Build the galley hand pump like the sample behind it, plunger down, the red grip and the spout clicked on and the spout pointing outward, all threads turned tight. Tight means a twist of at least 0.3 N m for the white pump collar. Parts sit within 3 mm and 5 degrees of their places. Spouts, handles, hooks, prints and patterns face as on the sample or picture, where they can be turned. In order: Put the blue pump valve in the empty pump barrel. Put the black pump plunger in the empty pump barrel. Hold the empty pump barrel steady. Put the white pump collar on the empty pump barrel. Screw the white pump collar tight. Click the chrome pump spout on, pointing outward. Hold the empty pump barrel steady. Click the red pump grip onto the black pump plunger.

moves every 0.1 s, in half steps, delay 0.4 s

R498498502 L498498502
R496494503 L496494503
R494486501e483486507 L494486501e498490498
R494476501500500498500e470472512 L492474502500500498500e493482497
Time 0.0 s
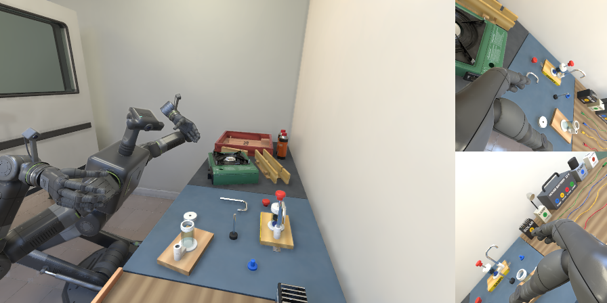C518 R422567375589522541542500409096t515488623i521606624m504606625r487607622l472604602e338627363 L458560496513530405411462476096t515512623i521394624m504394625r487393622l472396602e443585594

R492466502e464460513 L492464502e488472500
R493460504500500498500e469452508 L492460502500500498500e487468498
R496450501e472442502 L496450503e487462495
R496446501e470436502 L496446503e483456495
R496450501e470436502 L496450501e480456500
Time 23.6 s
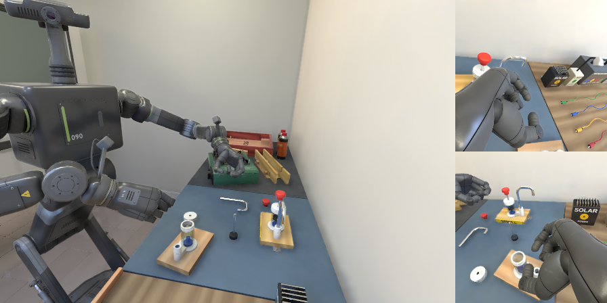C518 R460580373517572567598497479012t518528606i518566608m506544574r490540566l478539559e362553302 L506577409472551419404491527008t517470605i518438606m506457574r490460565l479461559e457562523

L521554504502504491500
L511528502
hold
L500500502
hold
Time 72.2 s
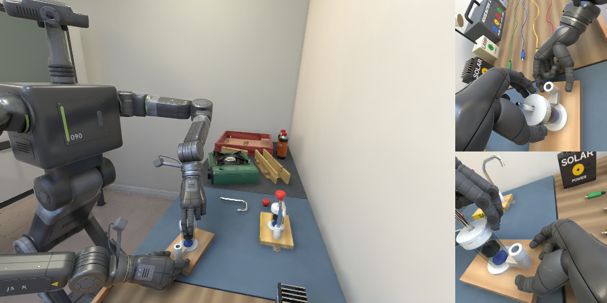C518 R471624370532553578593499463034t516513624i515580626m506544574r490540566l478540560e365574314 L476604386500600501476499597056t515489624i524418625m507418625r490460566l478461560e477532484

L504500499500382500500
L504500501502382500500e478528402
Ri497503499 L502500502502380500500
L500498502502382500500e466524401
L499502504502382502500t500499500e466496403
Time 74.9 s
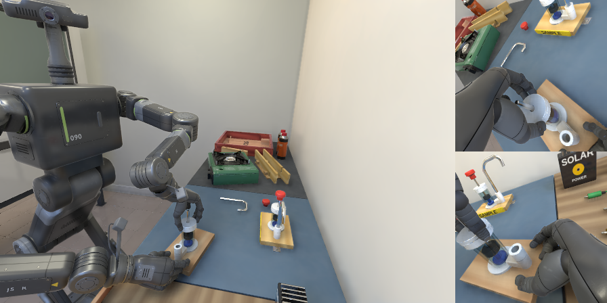C518 R471624370532553579593499463034t516513624i515580625m506544574r490540566l478540560e365574314 L477604386500600500429500429043t516482624i524425625m506424625r490460562l479461557e467541444

L502502500500612500500t504457484m500520494l500499498
L502502500500614500500e520466588
Ri498500500 L502502500498614500500t503459486i497519496r500499499l500499498
Rt488497499 L500502500498612500500m499519494e507468566
L500502500498596500500t503460486i497518495l500499499
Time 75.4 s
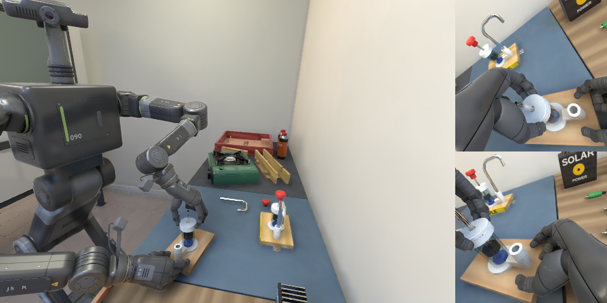C518 R470624371532553579593499463033t516514624i515581625m506544574r490540566l478540560e365574314 L477604386499600500401499513043t515483624i524426625m506424625r490459558l479460554e474532462

Ri498499500 L500502500498580500500t503461487m500519494r500499499e498456513
Rt489497498 L500504500498568500500e496446493
L500502500500562500500t503460486
L502502500500554500500t503458485i498520495m500520493e496480489
Rt489498499 L502502500498548500500e505534513
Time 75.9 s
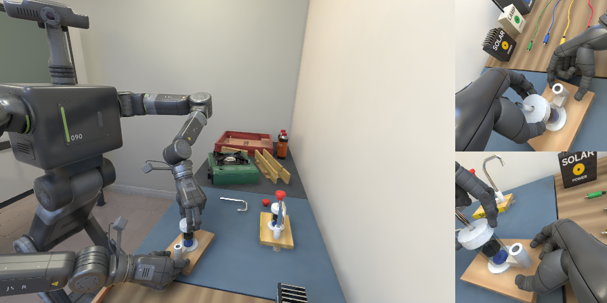C518 R471624371532553579593499463033t516514625i515581625m506544574r490540566l478540560e365574313 L476604386500600501450499587043t515483624i524425625m505424625r490458557l478459551e477524478

Ri499500500 L502502500498546500500e508572529
L502502500498546500500e505584525
L502502498500554502500e499594516
L500502498500570502500e492610500
L500502500498584502500
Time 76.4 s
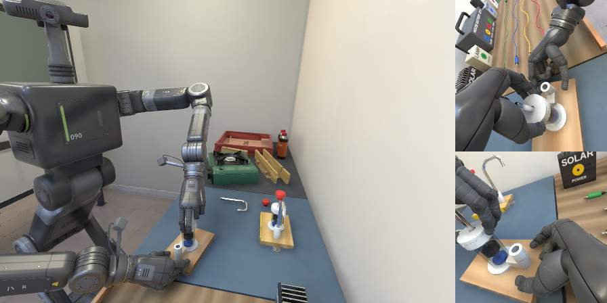C518 R471624370533553578593499462034t516513624i515580625m506544574r490540566l478540560e365574314 L476604386500600501498499600043t515483624i524425625m506424625r490457556l478458551e477518478

L500502500498596502500
Rt489499499 L500502500500606500500
L498502500500612500500
L498502500500614502500
L498502502500602502500e467492386
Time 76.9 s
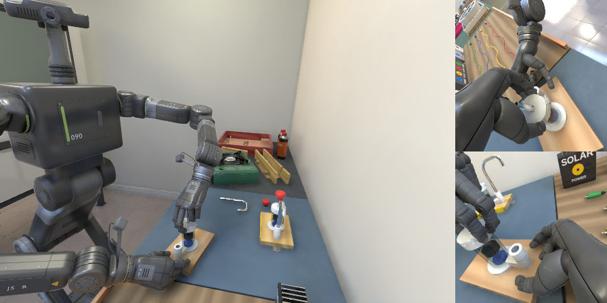C518 R471624370532553578593499462034t516513624i515580625m506544574r490540566l478540560e365574314 L476604386500600500549499587043t515483624i524425625m506424625r490457556l478458551e476540479

L498502502500586502500
Ri498501500 L498502502502562500500
Rt489500500 L498502500502540500500e478492451
Rt489501500 L498502500502522500500
hold
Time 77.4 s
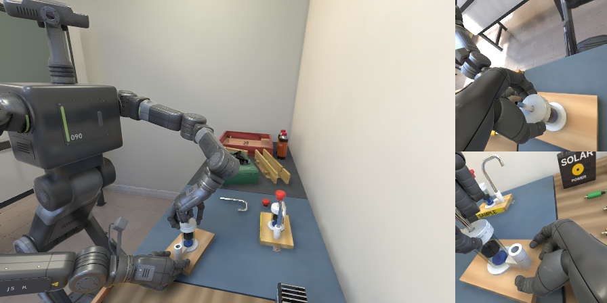C518 R471624370532553578593499462034t516512624i515580625m506544574r490540566l478540560e365574314 L477604386500600499599500516043t515483624i524425625m506424625r490457556l478458551e471543455

L498502502500502502500
hold
hold
L498502502502514500500
L498502502502526500500
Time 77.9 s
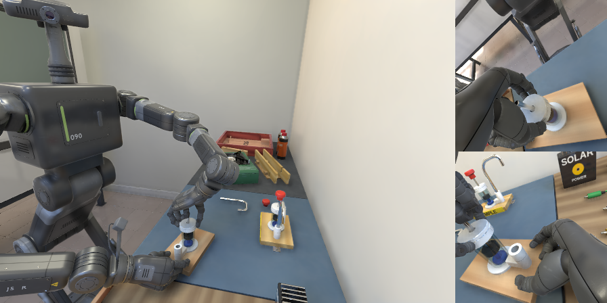C518 R471624370532553579593499463034t517513625i515581625m506544574r490540566l478540560e365573313 L477605386500600500599500483043t516483624i524425625m506424625r490457556l478458551e466541444

L498502502500526500500
Ri497500500 L498502502500518500500
Rt488499498 L498502502500512502500t500457484m500519494
L498502502502508502500
Rt489499498
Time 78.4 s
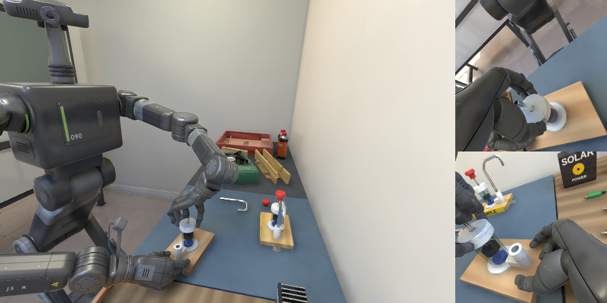C518 R471624370532553579593499463034t517514625i515581625m506544574r490540566l478540560e365573313 L477605386500600500597500476043t516483624i524425625m506424625r490457556l478458551e465541442

hold
Rt489500499
hold
Lt499457484m501520494
Ri498501500 L498502502500508500500
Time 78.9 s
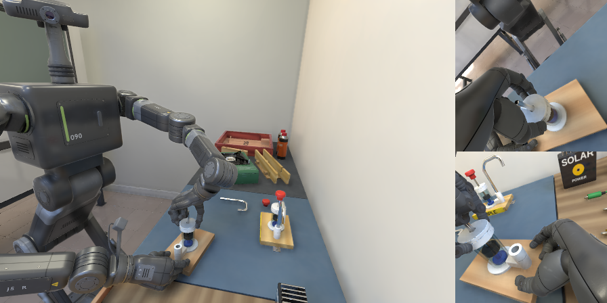C518 R471624370532553578593499463034t516513624i515580625m506544574r490540566l478540560e365574314 L477605386500600500594500467043t517483624i523425625m506424625r490457556l478458551e463541439

L498502502500522500500
Rt489501500 L498502502502528500500
L498502502502522500500t498458485
L498502502502514500500
L498502502500510500500
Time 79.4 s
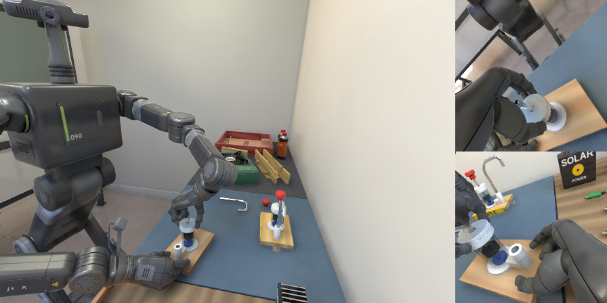C518 R471624370533553578593499462034t516512624i515580626m506544574r490540566l478540560e365574314 L477605386500600499593500464043t517483624i523425625m507424625r490457556l478458551e463541439

hold
hold
Rt489500499 L498502502500516502500
L498502502502528502500
L498502502502528500500
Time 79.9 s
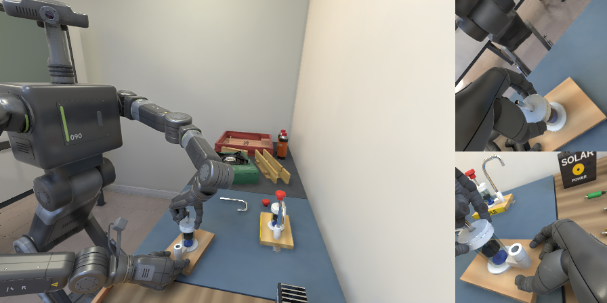C518 R471624370532553579593499463034t516513625i515580626m506544574r490540566l478540560e365573313 L477605386500600499588500452044t517483624i523425625m507424625r490457556l478458551e461541436

Rt489500498 L498502502502520500500
L499502504500512500500
Ri498501499 L498502502500508500500
Lt496458484m499519494
hold
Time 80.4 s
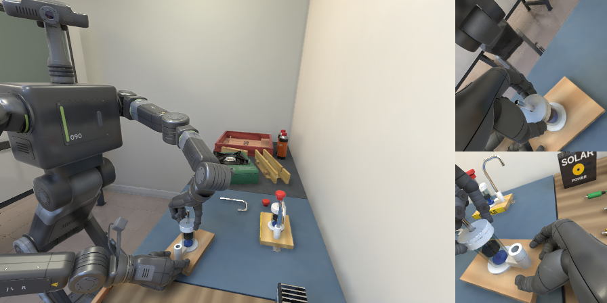C518 R471624370532553579593499463034t516513625i515580626m506544574r490540566l478540560e365573313 L477605386500600500580500440044t517483624i523425625m507424625r490457556l478458551e459541433

hold
Rt489500500 L498502502502514502500t496457484i499521495m500520494
L498502502502522500500
Rt489501500i498500501 L498502502502520500500
L499502504500516500500
